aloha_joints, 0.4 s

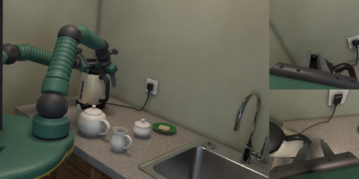R joints -6 37 -23 75 13 38 10, 702 -316 1103, 51 -17 -84, -43 -90 -7, 46. L joints -17 64 23 48 -16 -15 -41, 815 -208 1188, 83 -55 -6, -48 -66 -58, 23. Torso joints 670. Base. Camera -1015 -532 1589, 96 4 -28, 8 -99 12
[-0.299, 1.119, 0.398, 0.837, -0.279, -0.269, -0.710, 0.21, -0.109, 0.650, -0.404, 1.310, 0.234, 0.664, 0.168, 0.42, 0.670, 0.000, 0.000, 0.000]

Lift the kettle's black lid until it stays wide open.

[-0.382, 1.083, 0.246, 0.854, -0.285, -0.298, -0.851, 0.00, 0.056, 0.489, -0.352, 1.483, 0.275, 0.647, -0.044, 0.42, 0.670, 0.000, 0.000, 0.000]
